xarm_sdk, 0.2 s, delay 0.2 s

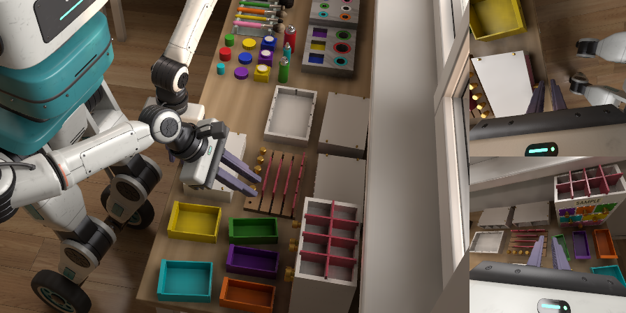R 583 -78 145, 55 34 -76, 17 -94 -29, 21. L 354 6 27, 0 0 -100, -97 -25 0, 17. Base. Camera 871 -745 1090, -28 58 -76, 90 44 0
right.set_servo_cartesian([583.0, -77.9, 145.4, -158.9, -35.4, -2.2])
right.set_gripper_position(136)
left.set_servo_cartesian([353.9, 5.6, 27.5, 179.9, -0.1, -75.6])
left.set_gripper_position(110)
base.move(0.0, 0.0, 0.0)

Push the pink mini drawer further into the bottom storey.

right.set_servo_cartesian([598.6, -43.4, 126.4, -164.3, -36.2, 2.7])
left.set_servo_cartesian([337.9, 2.4, 30.9, 180.0, -0.1, -75.6])
left.set_gripper_position(111)
base.move(-0.2, 0.0, 0.0)
